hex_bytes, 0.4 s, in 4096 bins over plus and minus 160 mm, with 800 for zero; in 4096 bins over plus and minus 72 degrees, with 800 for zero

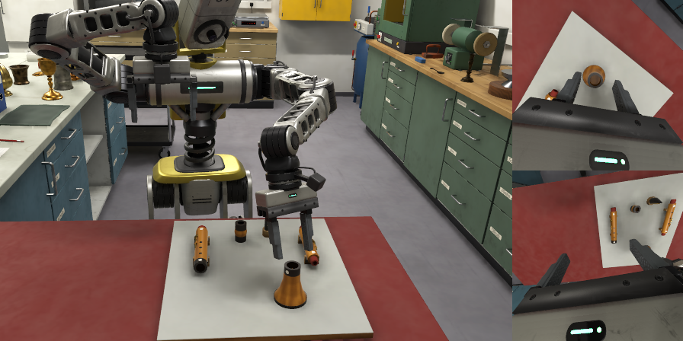R -186 302 989, 0 100 0, 98 0 19, 110. L 87 508 808, 16 94 -30, -89 0 -46, 58. Camera 643, 1 39 92, 100 -3 0

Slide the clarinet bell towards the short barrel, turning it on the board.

80080080080080080000079080591380080080078B
